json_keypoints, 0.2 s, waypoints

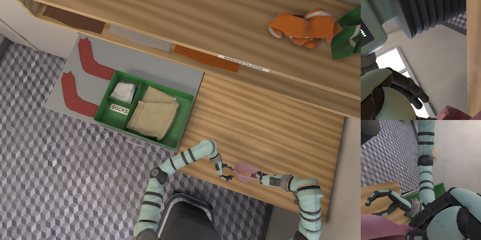R 546 -125 1128, 28 12 -95, -38 92 0, 1, tips 13 31 105, 18 45 106, 4 45 105. L 514 -44 924, 15 -90 -41, 99 17 0, 24, tips 12 -21 105, 18 -58 106, 3 -58 105. Base. Camera 455 220 2073, 19 8 -98, 38 -93 0
{"right": {"points": [512.0, -139.0, 1241.8, 550.1, -134.6, 1127.6, 542.1, -115.0, 1127.6], "thumb": [12.8, 30.9, 105.1], "index": [17.8, 44.8, 105.7], "middle": [3.8, 44.5, 105.3]}, "left": {"points": [496.2, 63.9, 973.4, 536.1, -40.5, 924.4, 492.6, -47.8, 924.3], "thumb": [12.2, -21.1, 105.1], "index": [17.5, -57.8, 105.6], "middle": [3.2, -58.0, 105.4]}, "base": [0.0, 0.0, 0.000]}

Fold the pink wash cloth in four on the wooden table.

{"right": {"points": [511.8, -138.9, 1242.0, 549.8, -134.1, 1127.8, 542.0, -115.3, 1127.8], "thumb": [12.7, 32.7, 104.6], "index": [17.5, 42.9, 104.8], "middle": [3.9, 43.4, 104.3]}, "left": {"points": [496.3, 56.6, 970.1, 536.3, -47.7, 921.1, 492.7, -55.0, 921.0], "thumb": [12.3, -21.1, 105.1]}}
